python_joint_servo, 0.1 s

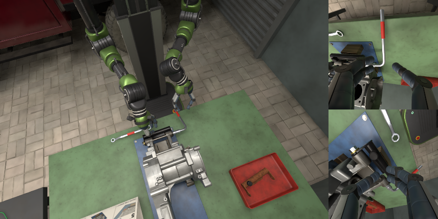R joints -13 -9 105 -18 -56 -131, 494 -125 919, 14 24 -96, -90 44 -3, 14, tips 0 -16 145, 12 15 147, -12 15 147. L joints -38 -13 107 -43 -88 -51, 439 63 922, 49 -18 -85, 19 98 -10, 39, tips 0 29 145, 12 -28 147, -12 -28 147. Torso joints 764. Base. Camera 779 -124 1682, -43 10 -90, 33 94 -5
right.servo_j([-0.227, -0.151, 1.836, -0.306, -0.970, -2.285])
right.gripper.move(0.014)
right.move_thumb(0.000, -0.016, 0.145)
right.move_index(0.012, 0.015, 0.147)
right.move_middle(-0.012, 0.015, 0.147)
left.servo_j([-0.668, -0.219, 1.866, -0.759, -1.540, -0.886])
left.gripper.move(0.039)
left.move_thumb(0.000, 0.029, 0.145)
left.move_index(0.012, -0.028, 0.147)
left.move_middle(-0.012, -0.028, 0.147)
torso.move(0.764)
base.move(0.000, 0.000, 0.000)

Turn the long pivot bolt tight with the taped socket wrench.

right.move_index(0.012, 0.015, 0.146)
right.move_middle(-0.012, 0.015, 0.146)
left.servo_j([-0.635, -0.200, 1.842, -0.601, -1.642, -0.581])
left.gripper.move(0.040)
left.move_thumb(0.000, 0.028, 0.146)
